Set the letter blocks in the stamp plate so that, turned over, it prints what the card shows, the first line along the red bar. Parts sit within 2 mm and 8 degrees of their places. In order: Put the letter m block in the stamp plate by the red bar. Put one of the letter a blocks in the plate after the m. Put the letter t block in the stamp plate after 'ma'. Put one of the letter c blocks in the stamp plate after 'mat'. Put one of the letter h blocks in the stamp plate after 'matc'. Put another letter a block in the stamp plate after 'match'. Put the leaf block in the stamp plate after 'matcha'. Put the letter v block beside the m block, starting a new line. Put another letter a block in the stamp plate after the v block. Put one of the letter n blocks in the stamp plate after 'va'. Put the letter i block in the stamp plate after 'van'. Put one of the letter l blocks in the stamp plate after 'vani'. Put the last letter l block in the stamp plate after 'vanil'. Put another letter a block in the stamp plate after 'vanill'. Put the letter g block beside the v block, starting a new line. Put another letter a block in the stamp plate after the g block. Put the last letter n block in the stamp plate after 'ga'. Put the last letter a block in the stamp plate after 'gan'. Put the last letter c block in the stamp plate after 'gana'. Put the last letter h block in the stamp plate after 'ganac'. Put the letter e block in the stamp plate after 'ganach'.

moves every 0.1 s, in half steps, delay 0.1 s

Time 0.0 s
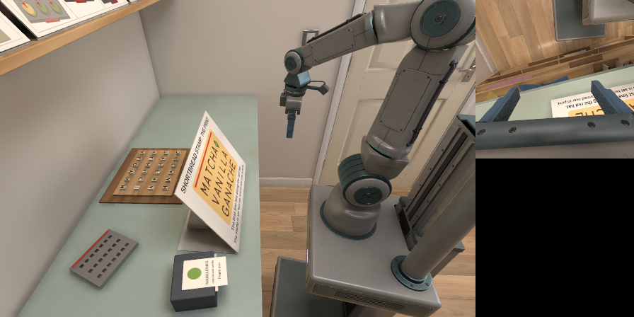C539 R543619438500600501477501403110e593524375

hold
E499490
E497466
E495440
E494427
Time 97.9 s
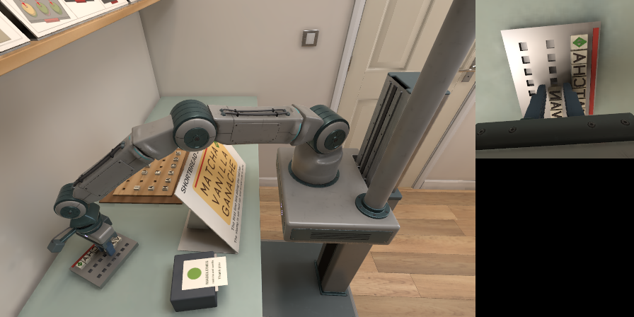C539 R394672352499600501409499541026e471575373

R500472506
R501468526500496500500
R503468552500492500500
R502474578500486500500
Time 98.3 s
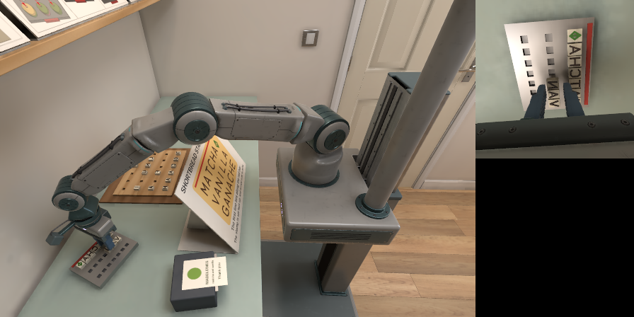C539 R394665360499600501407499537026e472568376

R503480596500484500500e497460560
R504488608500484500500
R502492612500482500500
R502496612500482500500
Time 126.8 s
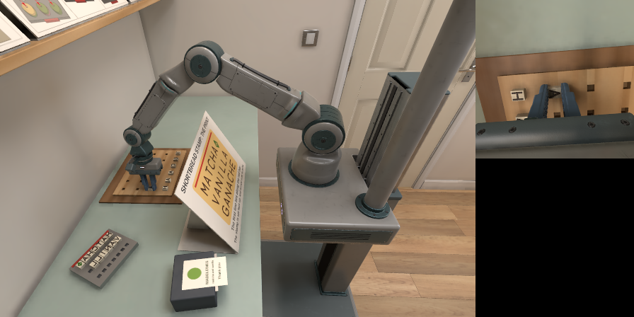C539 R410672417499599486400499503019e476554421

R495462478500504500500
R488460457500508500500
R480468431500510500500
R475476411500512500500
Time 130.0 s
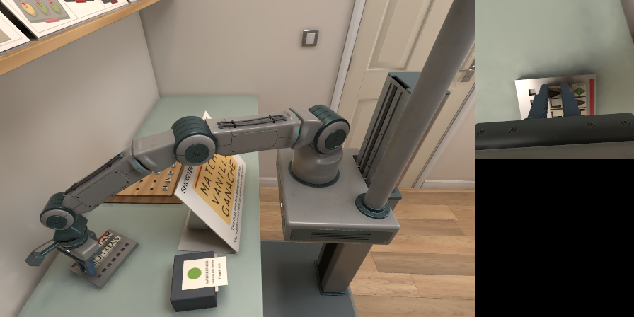C539 R387672337493599487409499541019e470584371

R500502500500500498507
hold
hold
R500492500
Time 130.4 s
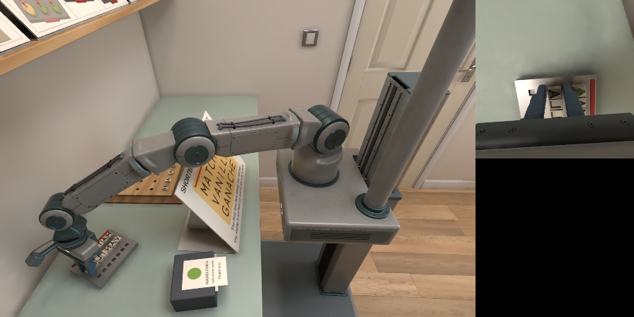C539 R386672337493599487409500541026e469585371

R500478502
R505470516
R514472539502498500500
R521476565502494500500e506426538
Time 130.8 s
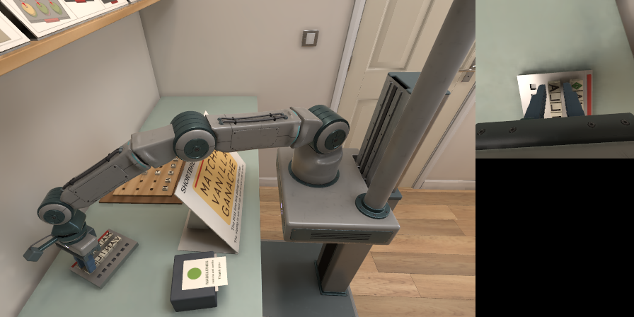C539 R388666342494599487408499540026e470578372

R527480587504492500500e507424550
R531484603504490498500
R536490608504490498500
R536492608504490498500
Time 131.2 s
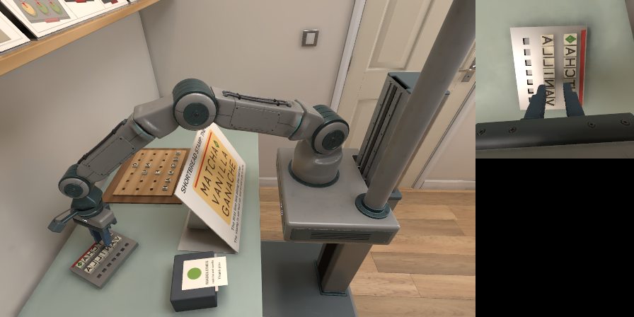C539 R394664361495599489406499534026e472562384

R536492610504490498500
R534494610504492498500
R534496610504492498500
R536498608504490498500
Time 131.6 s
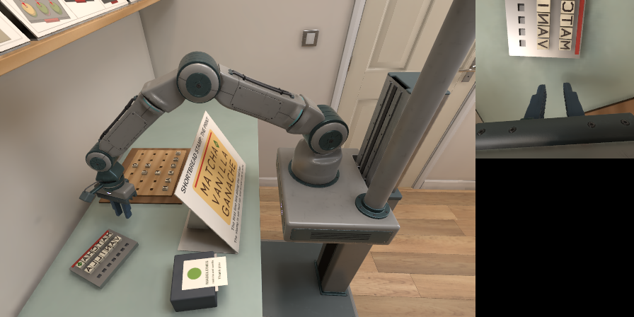C539 R403662388497600492404499527026e475552396

R534498608504490500500
R534498610504490500500
R534500610504490498500
R536502610504492498500e513484561
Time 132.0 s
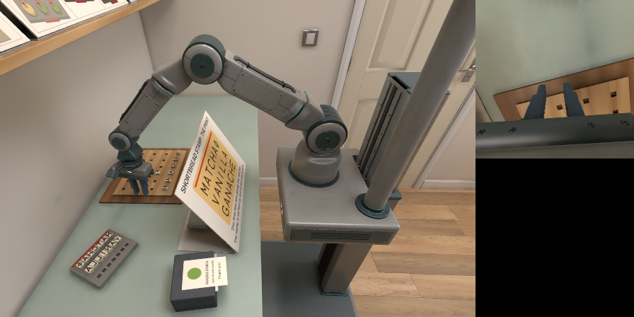C539 R410662412498600494402499520026e478547408

R536502610504492500500e515486561
R534502610504490500500e515490559
R534504610506490498500e515496555
R534506608506490500500
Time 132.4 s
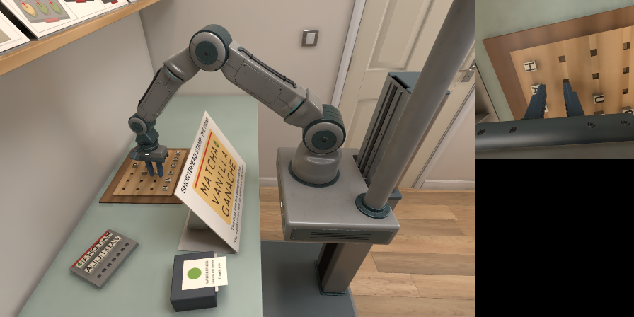C539 R417663433499600497401499513026e481545422

R534510608504490500500
R529510601504492500500
R524512585504492500500
R519514563504492500500
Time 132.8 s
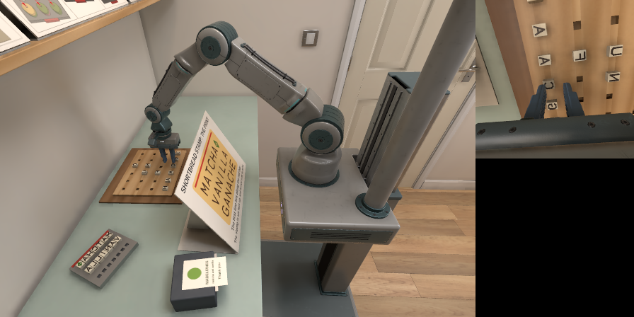C539 R424666456499600500400499506026e484546433

R514516543
R507514526502498500500
hold
hold
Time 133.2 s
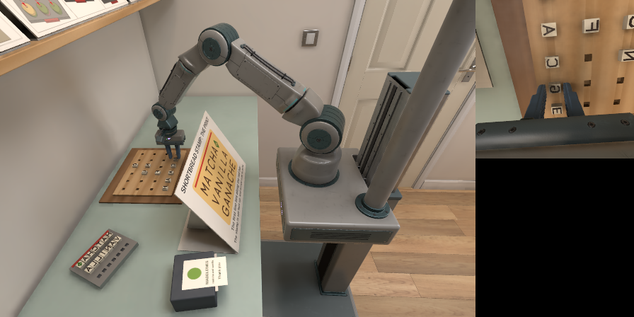C539 R426668461499600501400499504026e484547436

R500498500500500500500
hold
R500504500
R500514498
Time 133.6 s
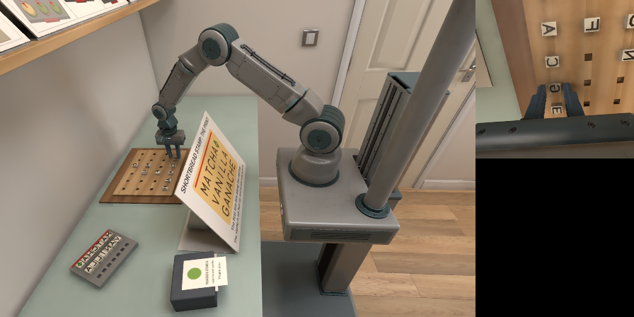C539 R426669460499600501400499504026e484548436

R500520498
R500518500
R500512500
R500506500
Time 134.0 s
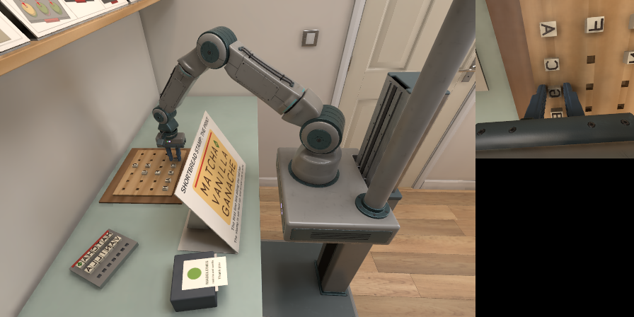C539 R426672460499600501400499504026e483550436

hold
hold
R500500500500500500486
hold
hold
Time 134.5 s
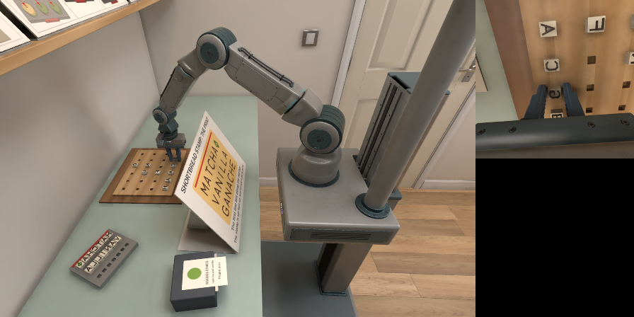C539 R425672460499600501400499504019e483550436

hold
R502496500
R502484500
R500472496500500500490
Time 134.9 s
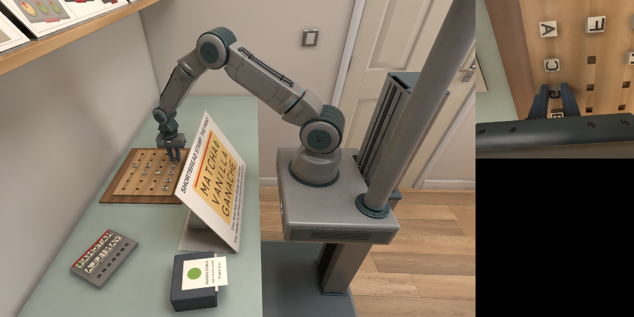C539 R426670460499600501400499504019e483549436

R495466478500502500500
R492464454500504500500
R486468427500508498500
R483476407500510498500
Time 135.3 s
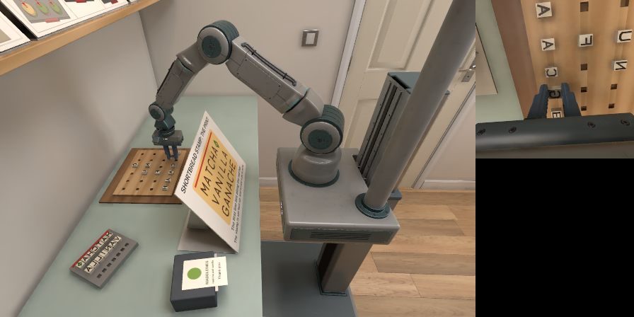C539 R424663451499600501400499507020e484544429

R480484391500512500500e493484440
R478486385500512500500
R478490383500512500500
R478494381500512500500
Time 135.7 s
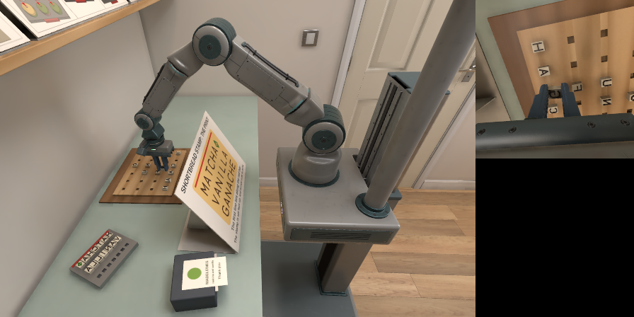C539 R418660424499600501402499517019e483541415

R478496381500512500500
R478496381498510500500
R478498383498510500500
R478502383500512500500
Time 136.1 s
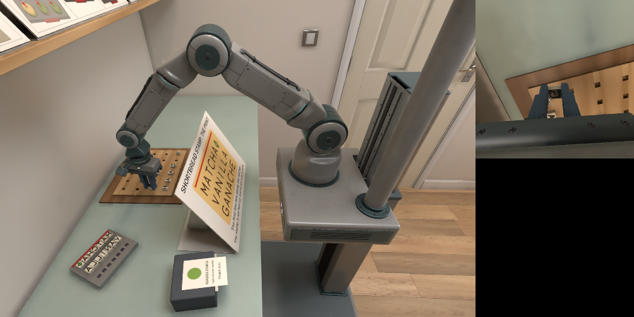C539 R414660401500600501403499524019e481543399

R478504381500512500500
R478506381500512500500e493526438
R478506387500512502500
R480510393500512500500
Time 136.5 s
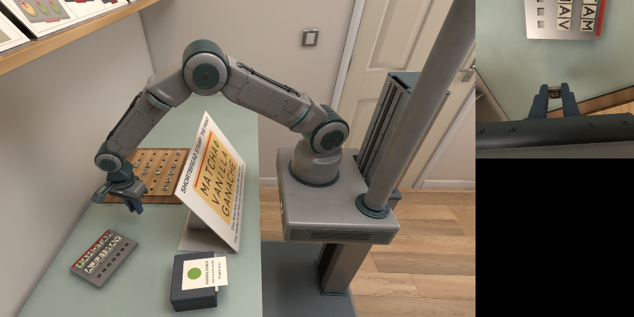C539 R409661373499600501406499534019e479548385

R483512405498510500500
R484516423498510502500
R489518448500508502500
R494518468500506500500
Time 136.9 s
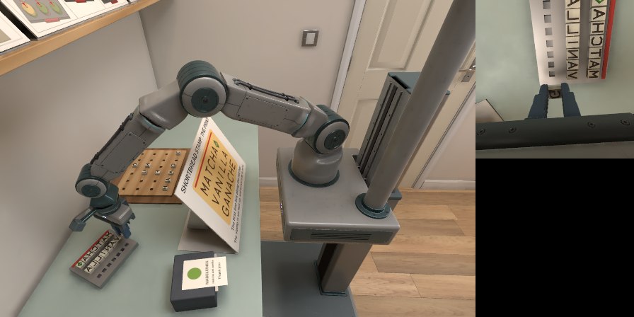C539 R406664358499600501408499540019e478556375

R497510486
hold
R500498500
hold
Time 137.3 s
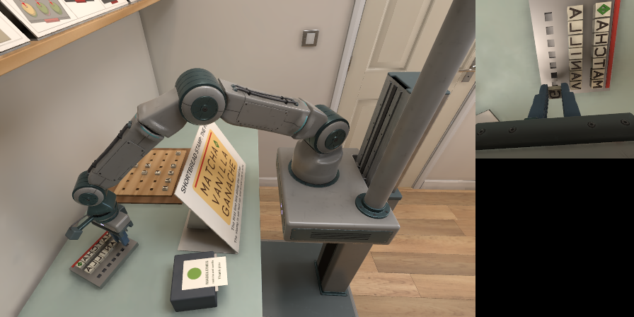C539 R406665357499600501409499542019e477557374

R500502500
R500510502
R502518502
R500520502
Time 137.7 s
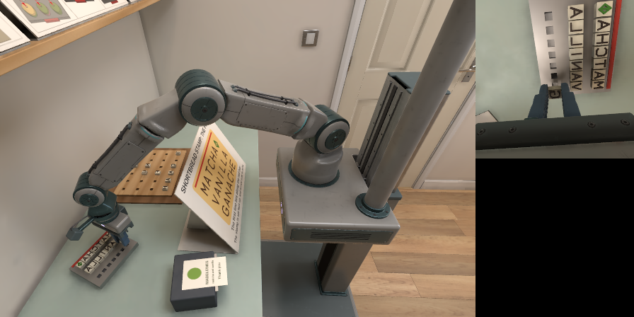C539 R406667357499600501409499541019e477559374

R500520502
R500518502
R502518500
R500510500
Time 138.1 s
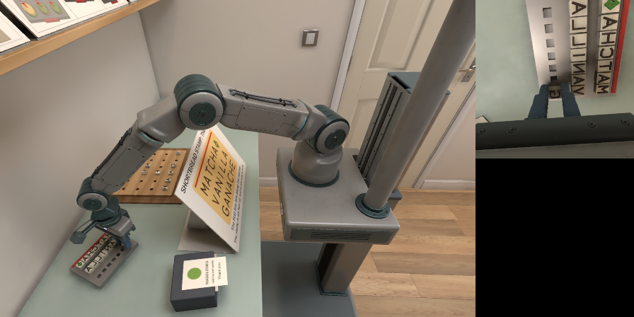C539 R406672357499600501409499541019e476561374

hold
R500502500
hold
R500502500500500500515
R500502500500500500507
hold
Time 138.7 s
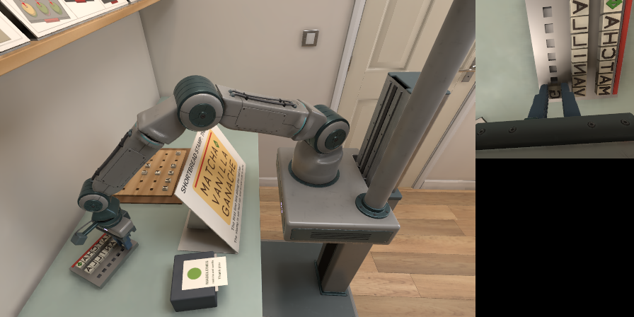C539 R406672357499600501409499541028e475561373

hold
R500498500
R500486502
R502472506
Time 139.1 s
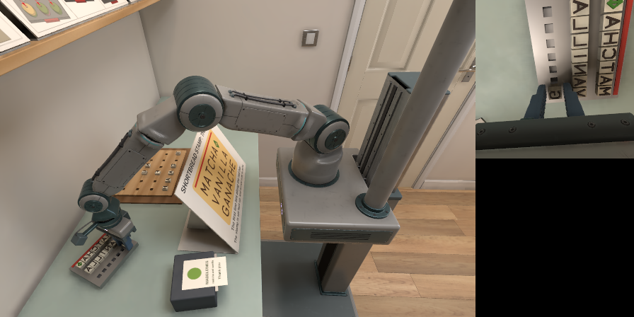C539 R406671357499600501409499541026e476561374

R507466526500496500500
R513470551500492500500
R518476575500490500500
R523482591500488500500
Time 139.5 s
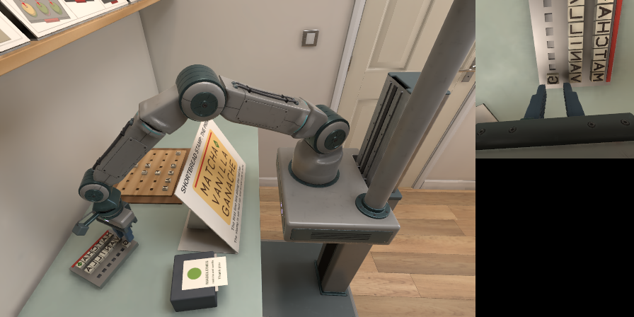C539 R408665365499600501407499538026e478553379

R527488597500486500500
R527492599500484500500e507466564
R525494599500484498500e507472566
R525496599500486498500e507478564
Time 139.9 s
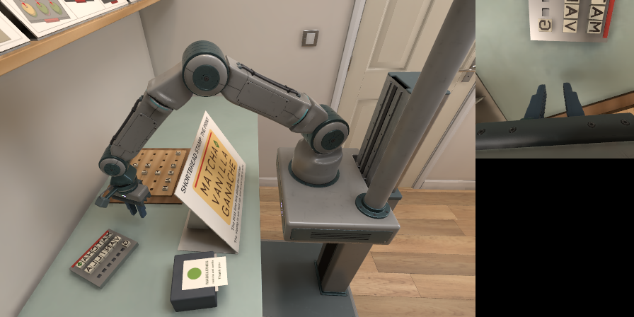C539 R413663386499600501404499527026e480545393

R525500599502486500500e509480560
R525502599502484500500
R525506599500484500500
R525510597500486500500
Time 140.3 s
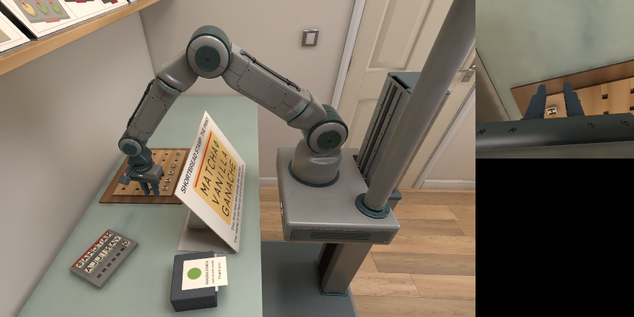C539 R419663410499600501401499515026e482541406

R525512587500486500500
R520514573500486500500
R513518551500490500500
R508520532500494500500
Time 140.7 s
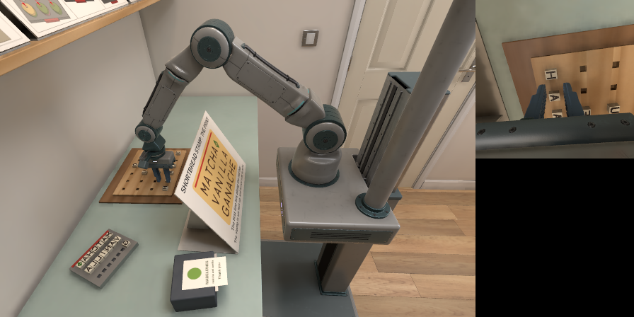C539 R424666425499600501400499506026e482542416

R503512514
hold
hold
R500500500
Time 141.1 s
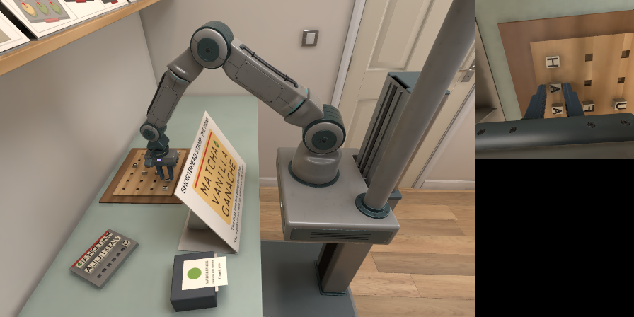C539 R424668427499600501400499504026e482543418

R500502500
R500508500
R498516500
R498518500
